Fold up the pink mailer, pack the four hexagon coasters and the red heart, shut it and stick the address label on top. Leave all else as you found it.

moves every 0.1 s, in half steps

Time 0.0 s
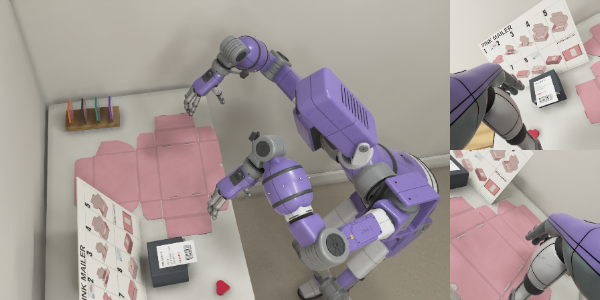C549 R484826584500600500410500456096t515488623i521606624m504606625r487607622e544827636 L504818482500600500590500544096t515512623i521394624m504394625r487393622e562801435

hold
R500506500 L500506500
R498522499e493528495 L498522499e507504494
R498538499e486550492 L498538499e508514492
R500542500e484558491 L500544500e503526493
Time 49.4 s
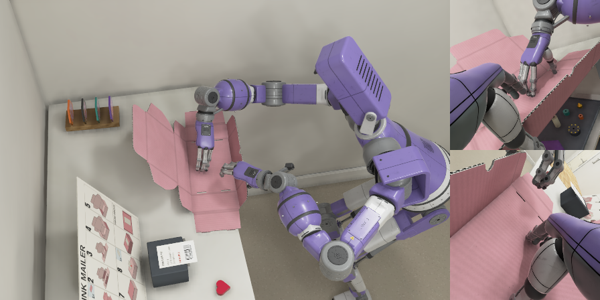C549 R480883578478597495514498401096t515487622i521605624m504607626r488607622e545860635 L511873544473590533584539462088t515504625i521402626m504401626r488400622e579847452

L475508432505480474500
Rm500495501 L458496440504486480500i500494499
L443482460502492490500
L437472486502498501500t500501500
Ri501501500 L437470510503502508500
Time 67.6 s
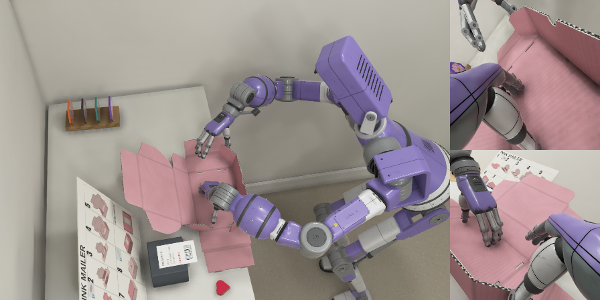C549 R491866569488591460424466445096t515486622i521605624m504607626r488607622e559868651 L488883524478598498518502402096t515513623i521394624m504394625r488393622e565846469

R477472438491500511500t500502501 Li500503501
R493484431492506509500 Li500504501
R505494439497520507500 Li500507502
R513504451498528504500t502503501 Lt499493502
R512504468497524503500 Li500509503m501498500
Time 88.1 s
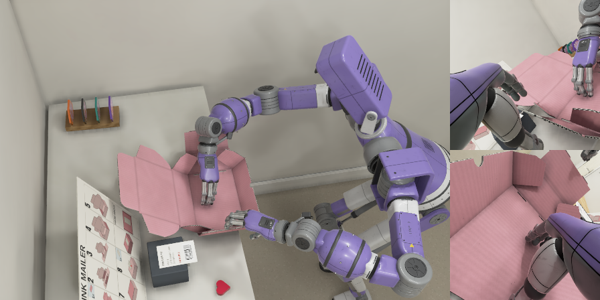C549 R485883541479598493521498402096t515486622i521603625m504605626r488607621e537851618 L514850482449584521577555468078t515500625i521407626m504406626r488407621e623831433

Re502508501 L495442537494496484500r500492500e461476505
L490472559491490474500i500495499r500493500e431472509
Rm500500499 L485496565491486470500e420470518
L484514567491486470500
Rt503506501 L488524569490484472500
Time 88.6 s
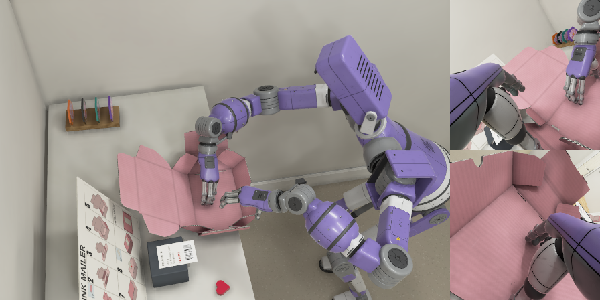C549 R485883541479598493521498402096t515487622i521603625m504605625r488607621e537851618 L512843496468594511590534472096t515510624i521397625m504397625r487396621e606824437

Rm500502500 L495534567493480475500
L506546561498472484500
L516558555504468495500e456500522
Re502510501 L517562551506466501500e458506521
Re502508501 L517566547508468501500e455514524
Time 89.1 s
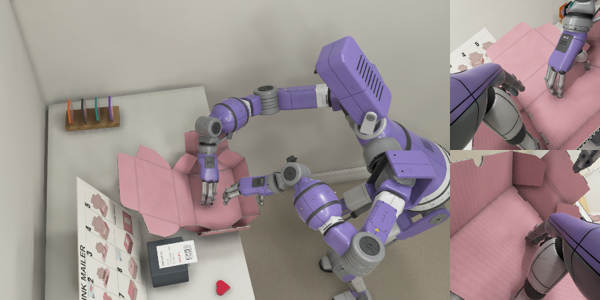C549 R485883541479598494521498402096t515487622i520603625m504606625r488607621e537851618 L516856512477597504597523497096t515510624i521397625m504397625r487396621e590822444

L513574536506474502500
L506580522504484502500
Ri502488503 L495586511
L485574500502498496500
L472538494500500489500e487508510
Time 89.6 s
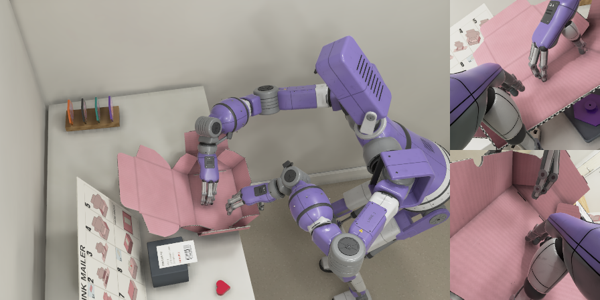C549 R485883541479598494521498402096t515487622i521603625m504606625r488607621e537851618 L516876517476597505597523511096t515510624i521397625m504397625r487396621e582832448

L462506492502500481500e484484511
L462494492503500473500e480476515
Rt504506501 L466494494505500467500
L467498495504500465500t501498501
L472502494504500465500
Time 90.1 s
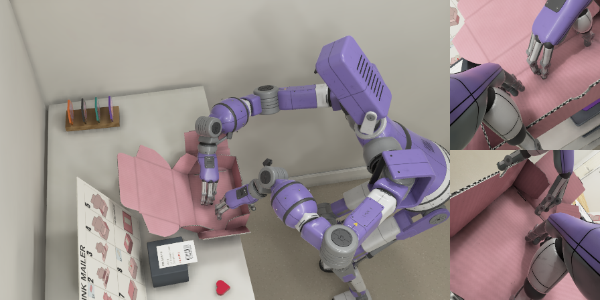C549 R485883541479598494520498402096t515487622i521604625m504606625r488607621e537851618 L509877516502600507599497511096t515511623i521397625m504397625r487396621e576827453

L476506496504500465500
L484510497505500469500
L492512499505500474500t500497501
L496512500503500477500
L496512498501500478500t501493502
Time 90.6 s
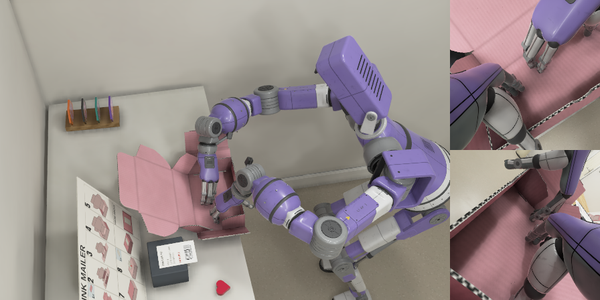C549 R485883541479598494520498402096t515488622i520603625m504606625r488607621e537851618 L507878516529595511595470510096t515513623i521397625m504396625r487396621e570827459

L498516499502500481500
Lt500493502m500501501
hold
Lt500494502
Lt500494502m500501502
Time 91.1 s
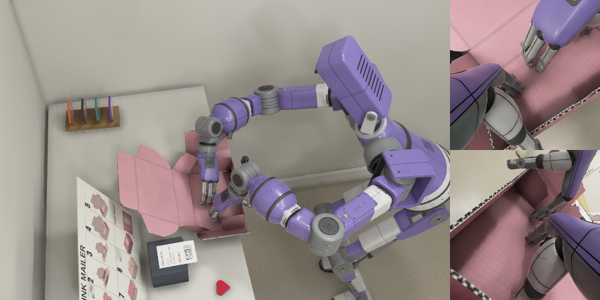C549 R485883541479598494520498402096t515488622i520603625m504606625r488607621e537851618 L507877516533594511593466510096t515512623i521397625m504395624r487396621e569827461

hold
Lt500492502
L503520499m501502502
Le497500503
Lm501503502
Ri503488502
R498516504t502513504i502488503m500497500r500497500 Lt499495501m501503502
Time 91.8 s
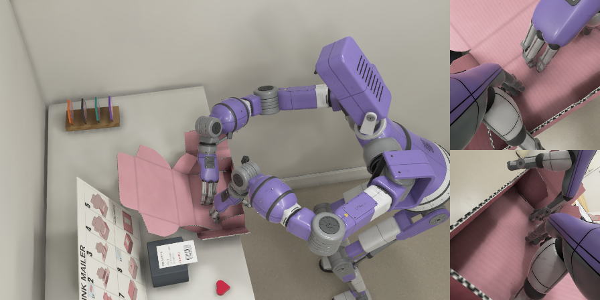C549 R485883541479598494520498402096t515488622i521603625m504606625r488607621e537851618 L507877516533594511594466510096t515508624i521397625m504396625r487396621e569826461

R500478504t500515503i501488501m500491500r500491500
R501434507i500487501m500488500r500488500
R500404509501506498500t499506500i499495498m500488500r500488500 Lt499495501m501503502
R499406513502512496500t499502500i500500499m500495500r500495500e494448504 Lt499495501
R492434514502522494500t500499500i500503499m500499500r500496500e498456510 Lm501503503
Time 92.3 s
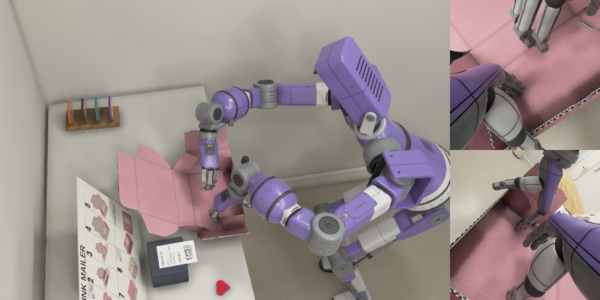C549 R485866544481598496516499401074t515502625i521590625m504593625r488593621e536843618 L507877516533594511594466510096t515508624i521397625m504396625r487396621e569826461

R485464515503532493500t500512500i500494500m500496500
R482484516503534493500t500501500i500499500m500497500
R482488516501536492500t500506500i500495500
R482492516502536490500t500495499i500503500 Lt499497500m501502501
R482492516504536491500
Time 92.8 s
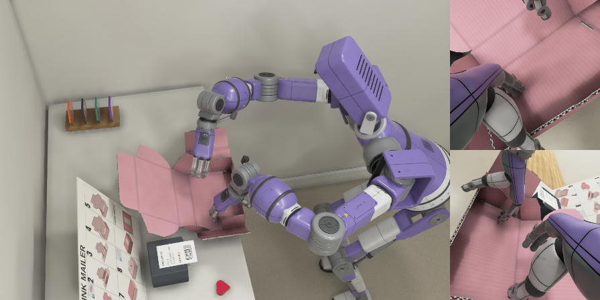C549 R482859549488599503484501401066t515507625i521587625m504590625r488591621e536837621 L507877516532594511594467510096t515508624i521397625m504397626r487396621e569825461

R482492516503534493500t500496500
R482492516503536493500 Lt500498500
R482494516504536491500
R480492515504536491500 Lm501501501
R480492515503536493500
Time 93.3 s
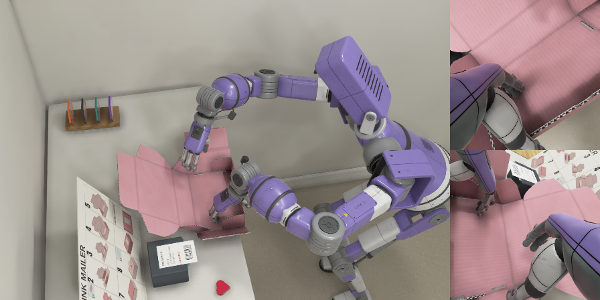C549 R478857554499600508452507413072t515503625i521590625m504590625r488591621e535834621 L506877516533594511594466510094t515506624i521397625m504398626r487396621e569826461

R482494516503536493500
R482494516503534493500 Lm501500501
R482492516505534493500
R482494516506536492500e500474491
R481494514504536491500e499474487
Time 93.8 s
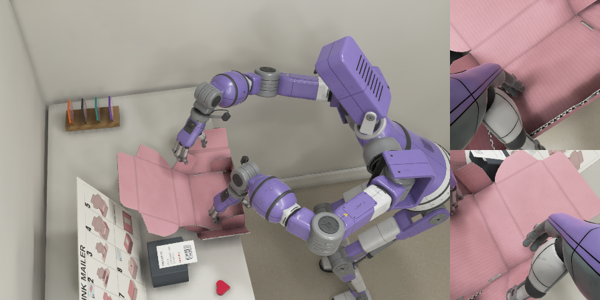C549 R474855558510599511426514434072t515503625i521590625m504590625r488591621e535829619 L506877516533594511594466510094t516506624i521397625m504397625r487396621e569826461

R481496514503534493500
R482498512503536493500 Lm500500501
R483506510503536493500
R483512504503534493500
R485526500503528493500
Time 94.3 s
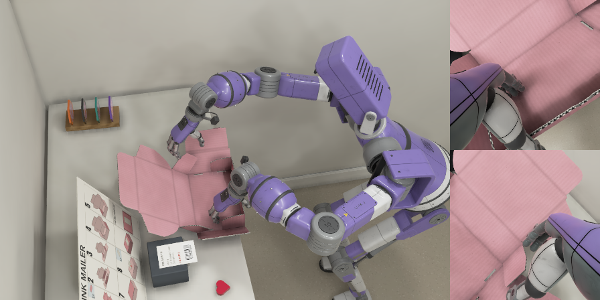C549 R470855561520598508410522463072t515503625i521590625m504590625r488591621e535826613 L506877516533594511593466510094t515506624i521397625m504397625r487396621e569825461

R490536498502522494500
R497540501
R506534501 Lm501499502
R518520503
R526504505
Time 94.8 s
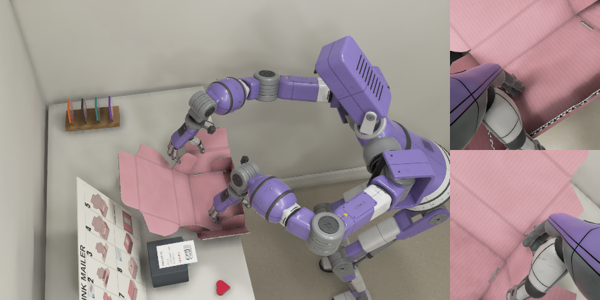C549 R471862561523597506407524472072t515503625i521590625m504591625r488591621e535830615 L506877516533594511593466510094t515506624i521397625m504397625r487396621e569825461

R533504505501500498500
R533506505
R533508504m500499501
R534510502501500498500
R533514499500500500500m500500502
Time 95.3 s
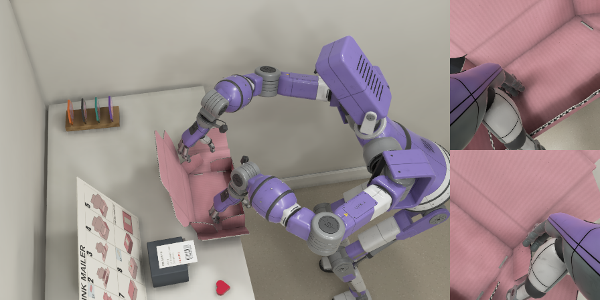C549 R479862562521598507406522473071t515503625i521590625m504589624r488591621e536832622 L506877516533594511594466510094t515506624i521397625m504397625r487396621e569825461

R532516496e507508525
R533518495498500499500 Lm501498501
R528520497498500504500m500503501
R523524497495498511500m501502501 L504520500
R516526498495498517500
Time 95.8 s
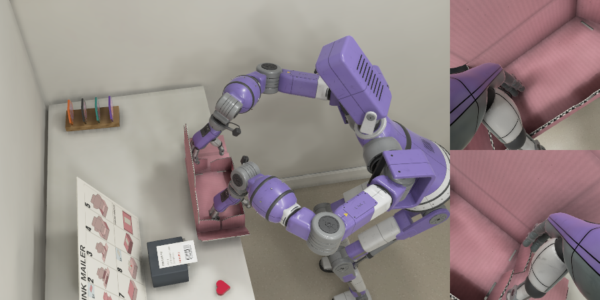C549 R487864561513599504405514472072t515503625i521590625m503590625r488591621e538835630 L506877516533594511593466510094t515506624i521397625m504397625r487396621e569825461

R512526498495498517500m502501501
R509526500494500515500
R504524500
R501522498499498497500
R501522498
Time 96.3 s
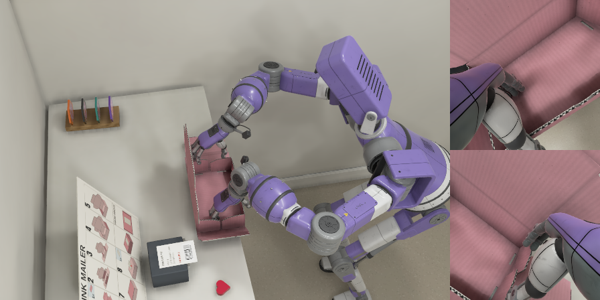C549 R488865561500600500404500472072t514503624i521590625m504591625r488591621e540839635 L507877516533594511593466510094t515506624i521397625m504397625r487396621e569825461

Rt501500500m501499501
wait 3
Rt502500500m501498501
Lm501498501
hold
hold
Rm500497500
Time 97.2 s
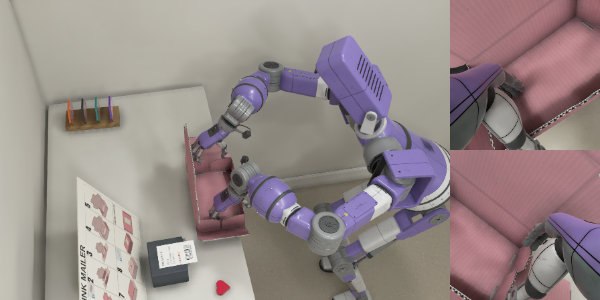C549 R488865561500600499404500472072t514503624i521590625m504591625r488591621e540839635 L507877516533594511593466510094t515506624i521397625m504397625r487396621e569825461

hold
Lt500499501m500497501
hold
Rm501497501 Lt500499500
Rt503500500
Rm501496501
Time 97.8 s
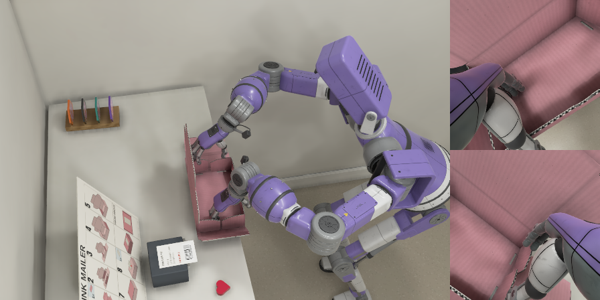C549 R488866561500600499404500472072t515503624i521590625m504591625r488591621e540839635 L507877516533594511593466510094t515506624i521397625m504397625r487396621e569825461

R501518498501498498500
R501514498501496498500
R502512494501490498500t502500501 Lm501497500
R501512492501486498500t502500501m500497501 Lt500499501
R501512492501486498500
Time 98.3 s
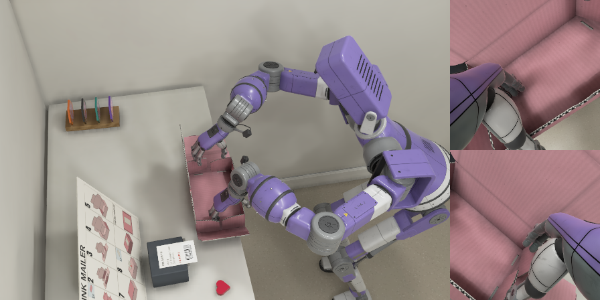C549 R488866560501600500406501465070t515504625i521590625m505588626r488591621e540839635 L507877516533594511593466510095t515507624i521397625m504397625r487396621e569825461

R502512494501488498500m500501500
R502516496500492500500m500503499 Lt501498500m501497501
R501520498500496500500
R500522500t502499500
hold
Rt502498500 Lt500499500
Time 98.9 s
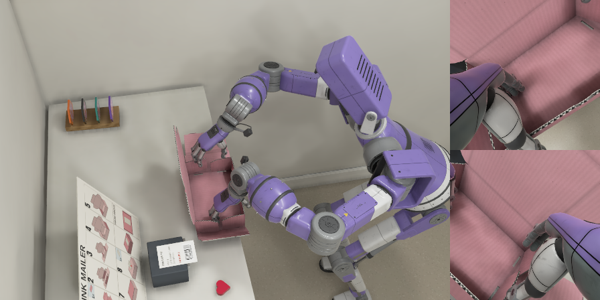C549 R488866560501600500408501461071t515504625i521590625m504590625r488591621e540839636 L507877516533594511593466510094t516505624i521397625m504397625r487396621e569825461

hold
Lt499499500
Rr500501501
Lt499500500
hold
L504520500501500492500m500497502
Rt502497500
Lt499499501
hold
Rr500502500 Lt500499500
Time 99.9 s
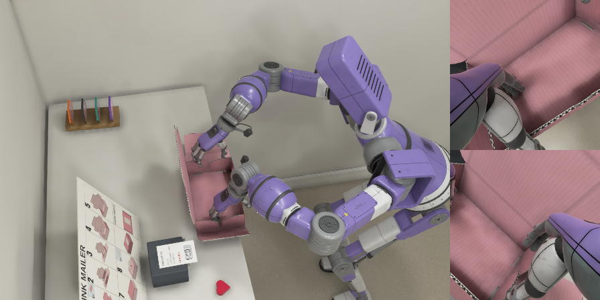C549 R488866560500600500408500461071t515504625i521590625m504590625r488590622e540839636 L507877516533594511593466510095t515507624i521397625m504396626r487396621e569825461

Rt501497499
R501522498501498498500
R502522496501492498500r500503500
R502520496499488497500t501497500 Lm501497500
R500520496498486499500
R500520496501488498500
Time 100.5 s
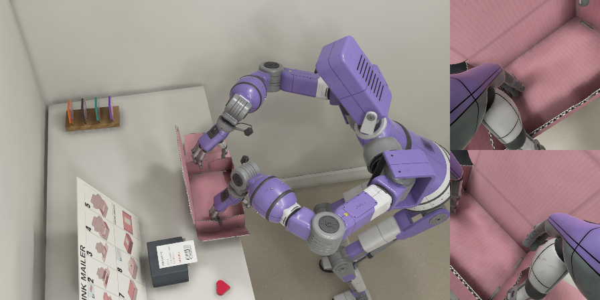C549 R489866559500600500411500454072t515503624i521590625m504590625r488590621e540839636 L507877516533594511593466510094t515505624i521397625m504396625r487396621e569825461

R501522498502494494500t502497500
R500524500504498491500r499503501
R498524499504500491500t502497501 Lm501498501
R498524499503500493500
hold
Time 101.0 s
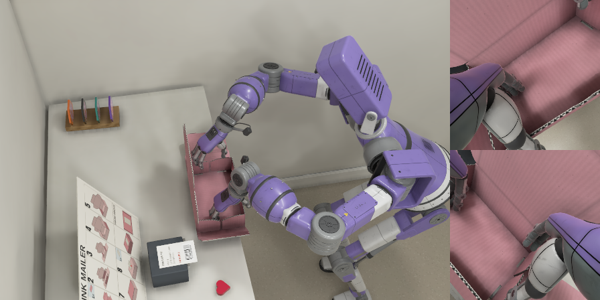C549 R489866559504600503412505452072t514503625i521590625m504590625r487588622e539839634 L507877516533594511593466510094t515505624i521397625m504396625r487396621e569825461

Rr500507501
hold
Rr500508500
Rt503497499r499509500 Lt500499501
Rr499510500 Lm500499501
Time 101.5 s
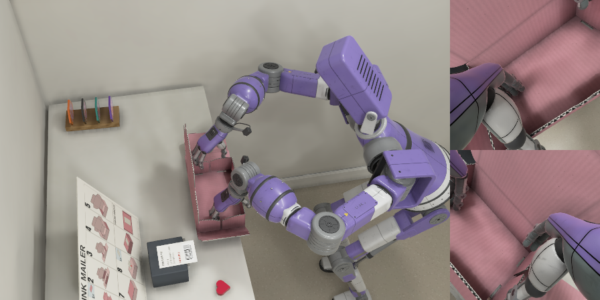C549 R489866559504600503412505452072t514503625i521590625m504590625r488588622e539839634 L507877516533594511593466511095t515506624i521397625m504396625r487396621e569825461

hold
Rt503497500r499511500 Lt501498500
L503516499
Rt503498500r499512499 L511482500m501500501
L519442502t500499500
Rr499513499 L513444501t499503500m500502500
